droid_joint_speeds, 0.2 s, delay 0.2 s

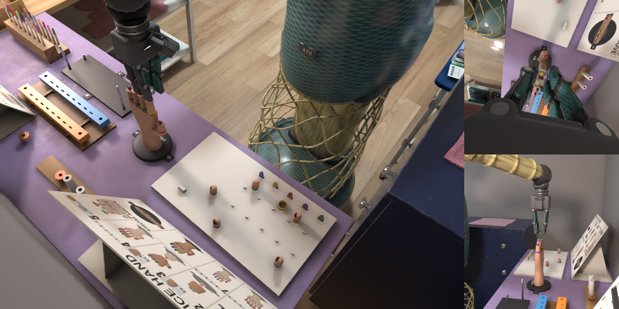R joints 137 38 55 112 -57 -77 -33, 648 -133 1073, 0 1 -100, 100 4 0, 21. Torso joints 551. Camera 952 375 1628, -44 -37 -82, -67 74 2

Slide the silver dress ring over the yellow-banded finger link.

[-0.01, 0.01, 0.00, 0.00, 0.00, 0.00, -0.05, 1.00, 0.000]
